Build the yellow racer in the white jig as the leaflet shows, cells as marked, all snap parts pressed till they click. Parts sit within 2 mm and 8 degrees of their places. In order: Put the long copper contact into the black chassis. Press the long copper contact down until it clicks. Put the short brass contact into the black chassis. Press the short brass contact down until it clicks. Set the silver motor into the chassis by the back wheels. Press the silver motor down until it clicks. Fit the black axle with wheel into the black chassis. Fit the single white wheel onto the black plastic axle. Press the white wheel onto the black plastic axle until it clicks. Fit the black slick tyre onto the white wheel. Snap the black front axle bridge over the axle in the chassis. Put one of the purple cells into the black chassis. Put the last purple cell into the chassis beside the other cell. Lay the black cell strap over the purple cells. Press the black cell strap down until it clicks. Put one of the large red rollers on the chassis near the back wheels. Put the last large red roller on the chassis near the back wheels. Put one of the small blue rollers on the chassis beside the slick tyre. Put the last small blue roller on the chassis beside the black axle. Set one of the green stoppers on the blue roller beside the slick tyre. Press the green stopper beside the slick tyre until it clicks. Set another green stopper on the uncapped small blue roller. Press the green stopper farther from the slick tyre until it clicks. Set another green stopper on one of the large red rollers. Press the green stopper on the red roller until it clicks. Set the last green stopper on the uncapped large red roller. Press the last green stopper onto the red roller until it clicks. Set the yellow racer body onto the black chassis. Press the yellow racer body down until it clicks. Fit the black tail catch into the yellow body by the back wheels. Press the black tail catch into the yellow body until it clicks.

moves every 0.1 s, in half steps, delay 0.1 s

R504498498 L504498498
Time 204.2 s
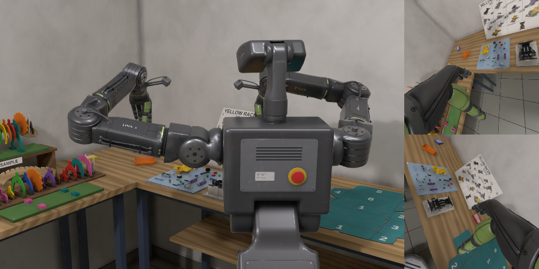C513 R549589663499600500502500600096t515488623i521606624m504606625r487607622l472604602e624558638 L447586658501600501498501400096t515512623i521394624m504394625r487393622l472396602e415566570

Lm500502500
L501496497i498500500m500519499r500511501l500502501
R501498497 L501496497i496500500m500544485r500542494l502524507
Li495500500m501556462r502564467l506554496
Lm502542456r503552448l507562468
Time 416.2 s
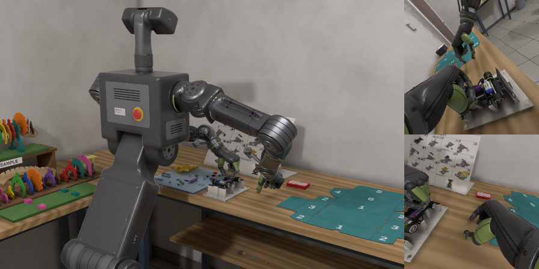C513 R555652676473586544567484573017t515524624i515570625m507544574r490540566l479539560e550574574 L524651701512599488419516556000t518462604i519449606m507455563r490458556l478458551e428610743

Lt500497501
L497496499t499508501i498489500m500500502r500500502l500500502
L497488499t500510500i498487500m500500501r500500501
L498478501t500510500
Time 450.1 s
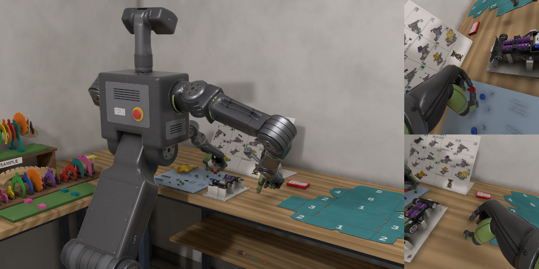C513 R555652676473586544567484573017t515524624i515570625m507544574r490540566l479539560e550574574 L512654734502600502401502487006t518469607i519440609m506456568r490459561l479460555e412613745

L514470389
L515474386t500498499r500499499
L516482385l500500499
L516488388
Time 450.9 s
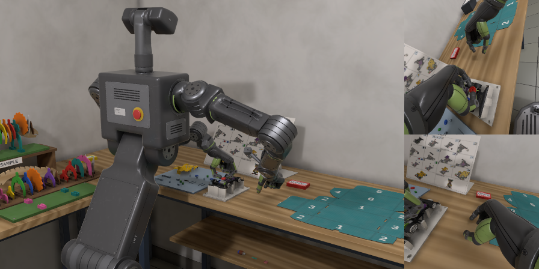C513 R555652676472585544567484573017t515524624i515570625m507544574r490540566l479539560e550574574 L518646686502600501401502487006t518469607i518440609m506456568r490458560l479460554e433622725

L500518479e511494499
Le505496502
L499500498
hold
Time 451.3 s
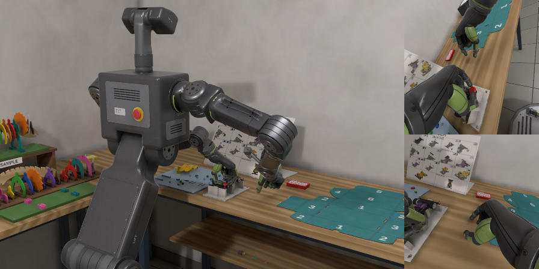C513 R555652676473586544567484573017t515524624i515570625m507544574r490540566l479539560e550574574 L519650680501600501401502487006t518469607i518440608m506456568r490458560l478460555e435622723

hold
L498498501
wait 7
L496500502
hold
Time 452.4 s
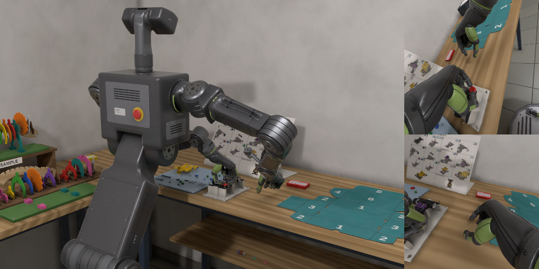C513 R555652676473585544567484573017t515524624i515570625m507544574r490540566l479539560e550574574 L519650680501600500401502487006t518469607i518440608m506456567r490458560l478460555e435622723

L497502499
L497502499
hold
L498502501
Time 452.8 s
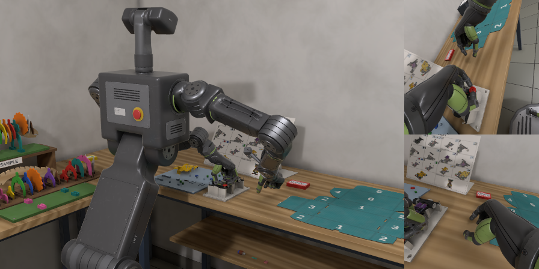C513 R555652676473585544567484573017t515524624i515570625m507544574r490540566l479539560e550574574 L519650680502600500401502487006t518469607i518440608m506456568r490458560l478460555e435622723

L498504501
L498506501
L497506499
L497506499
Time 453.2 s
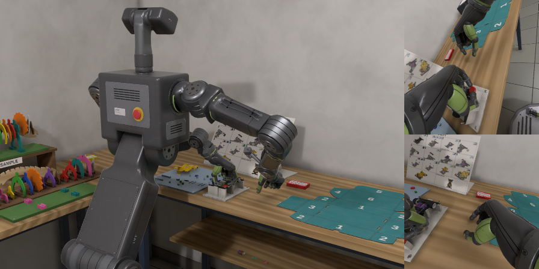C513 R555652676473585544567484573017t515524624i515570625m507544574r490540566l479539560e550574574 L519652680501600500401501487006t518469607i518440608m506456567r490458560l478460555e434622723

L498506501
hold
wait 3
Lt499499499i500502499
L497494499t499500500i500501500
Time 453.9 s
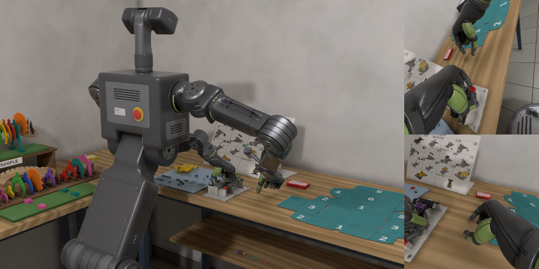C513 R555652676473585544567484573017t515524624i515570625m507544574r490540566l479539560e550574574 L519653680501600500401501487006t518469607i518440608m506456567r490458560l478460555e434623722

L497486499t500502500i500498500
L497480504500498500500t500505502i499495500
L495474525500490500500t500506501i499491500m500500502r500501502l500500501
L492472554500482500500t500503499i499494499m500500504r500500502l500500502
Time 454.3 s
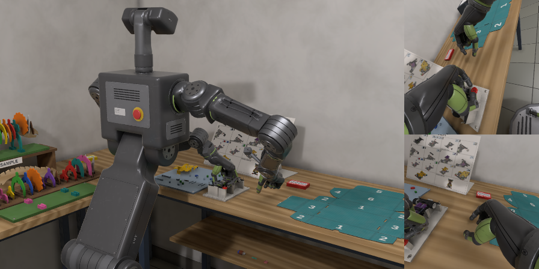C513 R555652676473585544567484573017t515524624i515570625m507544574r490540566l479539560e550574574 L519651680501600500401501487009t518471608i518439609m506456568r490458560l478460555e434622722

L487480586500472500500m500500505r500500503
L483494610500462500500m500500504r500500502l500500502e468494535
L484504619500458500500m500500503r500500502
L484508619500460500500r500500502l500500502
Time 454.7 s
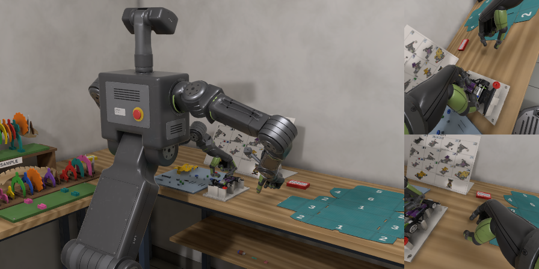C513 R555652676473585544567484573017t515524624i515570625m507544574r490540566l479539560e550574574 L517647698501600500406501467015t518474607i517433608m506456572r490459563l478460557e430621728

L483514618502460499500l501500501
L484522615502460499500
L485526614500460500500r500501501l501501501e478494518
L484526617502460499500
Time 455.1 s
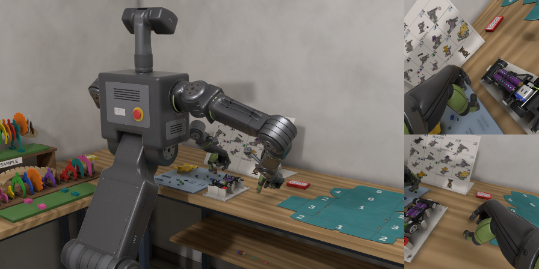C513 R555652676473586544567484573017t515524624i515570625m507544574r490540566l479539560e550574574 L514650724502600500420502439015t518474607i517432608m506456574r490459565l478460559e422621733

L484524617502460499500r500501501
L485524609502462499500
L487526583502470499500
L490524555502480499500
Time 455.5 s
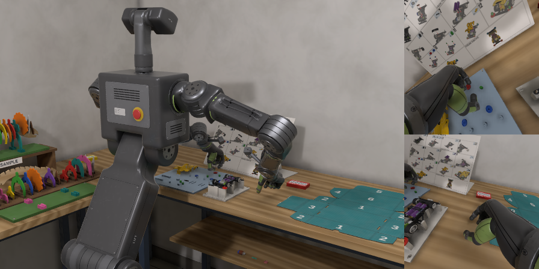C513 R555652676473586544567484573017t515524624i515570625m507544574r490540566l479539560e550574574 L512656750502600501442502418015t518474607i517432608m506456574r490460566l479461559e420619736

L493514526
hold
L497498499500500500500
hold
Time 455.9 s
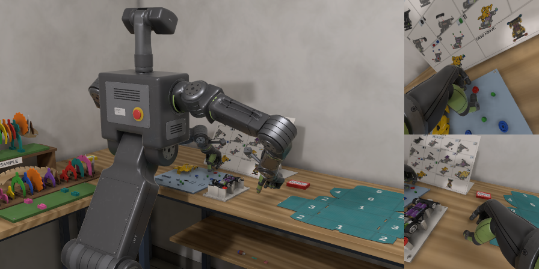C513 R555652676473586544567484573017t515524624i515570625m507544574r490540566l479539560e550574574 L511660758502600501450502414015t518474607i517432608m506456574r490460566l479461559e420619736

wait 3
L499496498
hold
L500498500
hold
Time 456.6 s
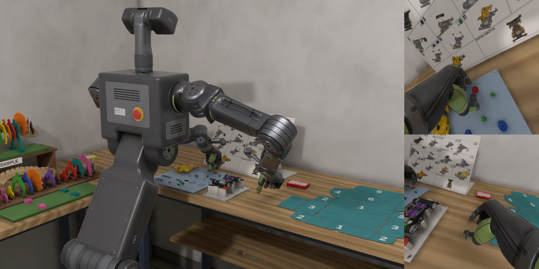C513 R555652676473585544567484573017t515524624i515570625m507544574r490540566l479539560e550574574 L511660758502600501450502414015t518474607i517432608m506456574r490460566l479461559e420619736

hold
hold
L499504498499500498500
L499510498
L500512500
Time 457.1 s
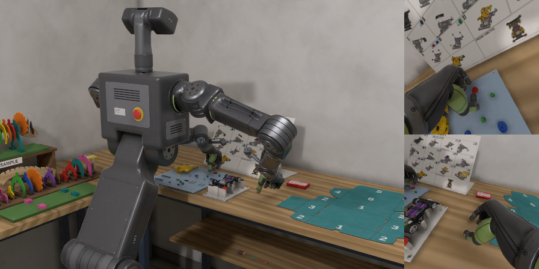C513 R555652676473586544567484573017t515524624i515570625m507544574r490540566l479539560e550574574 L512660758502600501450502414015t518474607i517432608m506456574r490460566l479461559e420619736

L500510500
L497506499
hold
L497498499
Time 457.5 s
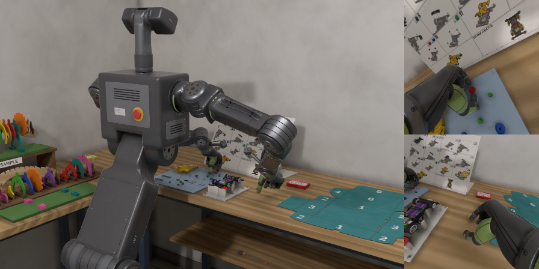C513 R555652676472586544567484573017t515524624i515570625m507544574r490540566l479539560e550574574 L512663758502600501450502414015t518474607i517432608m506456574r490460566l479461559e421620735

hold
Lt500495500i501505500
hold
Li501505500
Lt500498500i500505500
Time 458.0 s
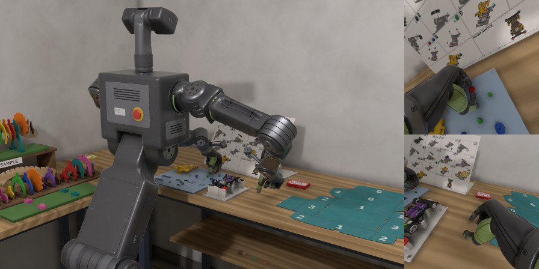C513 R555652676472586544567484573017t515524624i515570625m507544574r490540566l479539560e550574574 L512663757502600501450502414009t518470607i518436608m506456574r490460566l479461559e421620735

Lt500498500i500505500
Li500505500
Lt500501499i500501499
Lt500498498i501503498m500500498r500500498l500500498
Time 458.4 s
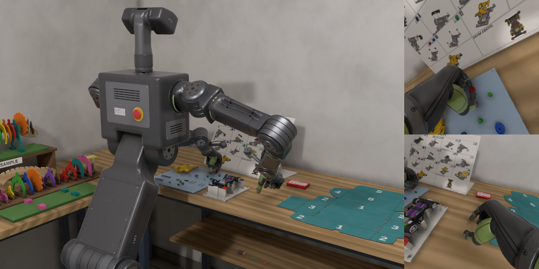C513 R555652676473585544567484573017t515524624i515570625m507544574r490540566l479539560e550574574 L512663757502600501450502414006t518469607i518440609m506456574r490460566l479461559e421620735

Lm500500497r500500497
Lm500500497l501500497
Li500503499m500500497r500500497
Lm500500497l500499498
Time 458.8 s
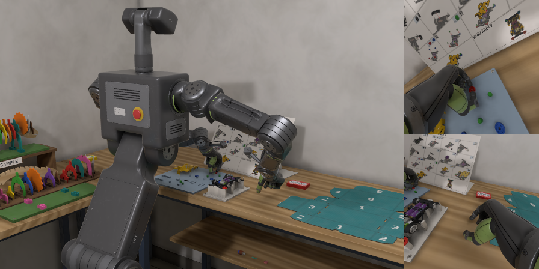C513 R555652676473585544567484573017t515524624i515570625m507544574r490540566l479539560e550574574 L512663757502600501450502414006t518469606i518440608m506456571r490460563l479461557e421620735

Lr500499498
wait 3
L496500502
hold
hold
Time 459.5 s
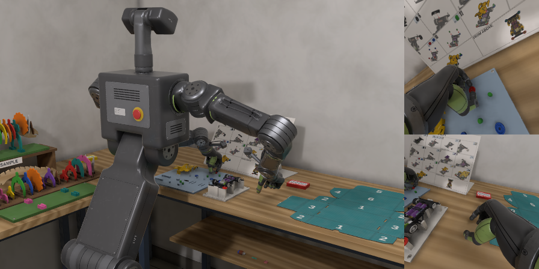C513 R555652676473585544567484573017t515524624i515570625m507544574r490540566l479539560e550574574 L512663758502600501450502414006t518469606i518440608m506456568r490459561l479460555e420620735

L497500499
hold
Le499488516
Lt500498499i501504498m500500499r500500499l500500499e501472536
L498498501i501505498e503462544
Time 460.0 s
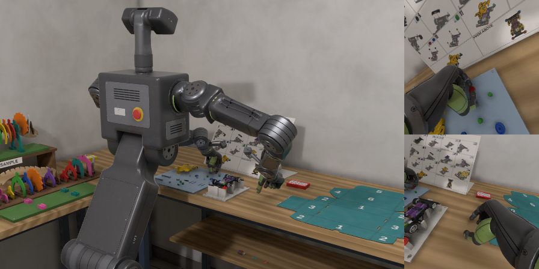C513 R555652676473585544567484573017t515524624i515570625m507544574r490540566l479539560e550574574 L512663757502600501450502414006t518469606i518439608m506456568r490459561l478460555e420619737

L501498502t500497499m500499498r500499498l500499498e504458543
Lt500498499e508458541
L498496501t499499499i500504498e509456538
L498496501501500497500m500500501l501500500e510454536
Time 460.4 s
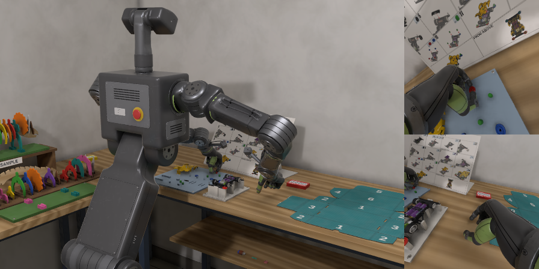C513 R555652676473586544567484573017t515524624i515570625m507544574r490540566l479539560e550574574 L512663758502600500450501414006t518469607i518439608m506456566r490458559l478459553e421610746

L500494500i501504498r500500501l501501501e511458530
L499486498500500500500e508472519
L496476488
L493472465500496500500
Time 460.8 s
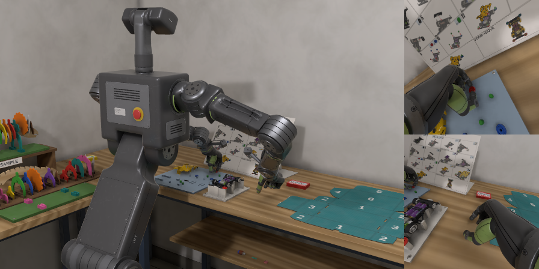C513 R555652677472586544567484573017t515524624i515570625m507544574r490540566l479539560e550574574 L512661757502600501450502414006t518469607i518440608m506456567r490458560l479460554e423602752

L491474439499492498500
L490474417499492498500
L488474405500490500500e527516479
L487474394498488501500e540510477
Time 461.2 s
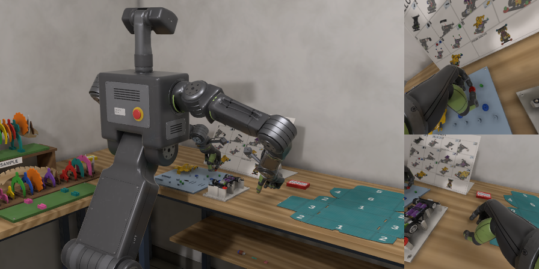C513 R555652676473585544567484573017t515524624i515570625m507544574r490540566l479539560e550574574 L510656743503600500455502411006t518469607i518440608m506456567r490458560l479460554e424604750

L486474392498488501500t500498499e545512470
L485474390500488500500i500505498e548520459
L486474397500488500500m500500499r499500499l500499499
L487478412498490501500t500497498i501505497m500500498r499500498
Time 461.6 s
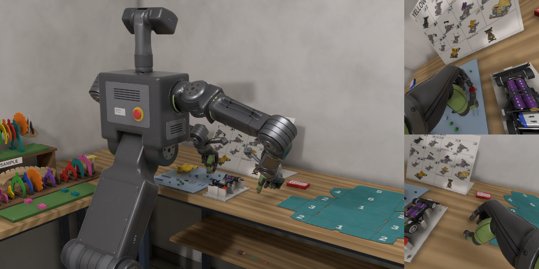C513 R555652676473586544567484573017t515524624i515570625m507544574r490540566l479539560e550574574 L507651719504600500463501407006t518469607i518440608m506456567r490458560l479460554e433607744

L491482428498492501500l500499498e540508463
L493484431497494499500t500498499i501504498l500500499e564456493
L495486430499494498500t500499499m500500501r500500501l501500500e586422505
L491494432500492500500l501501501e585426489
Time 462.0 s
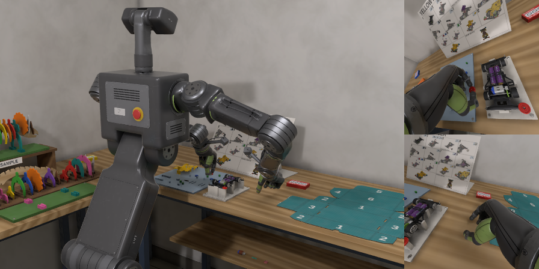C513 R555652676473586544567484573017t515524624i515570625m507544574r490540566l479539560e550574574 L505647702504600499469500405006t518469607i518440608m506456566r490458558l478459553e444606737

L491508448l501501502e553464477
L493516470500496500500t500498498
L494514485
Lm500500501
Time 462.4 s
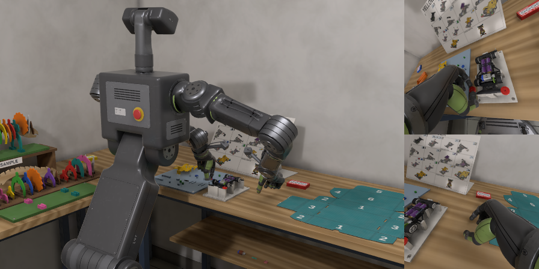C513 R555652676473585544567484573017t515524624i515570625m507544574r490540566l479539560e550574574 L504650692504600499473501404006t518469607i518440608m506456567r490458560l479460554e455598734

hold
Lt499499499r500500501
hold
hold
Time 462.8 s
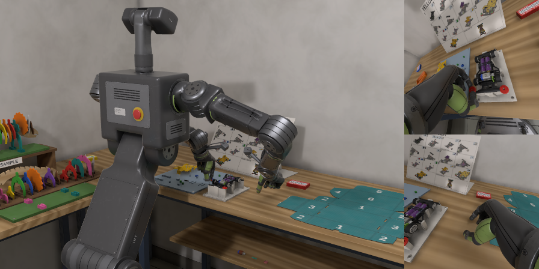C513 R555652676473585544567484573017t515524624i515570625m507544574r490540566l479539560e550574574 L504650692504600499473500404006t518469607i518440608m506456567r490459560l479460555e455598733

hold
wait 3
L497500499
L495504498
L494504497
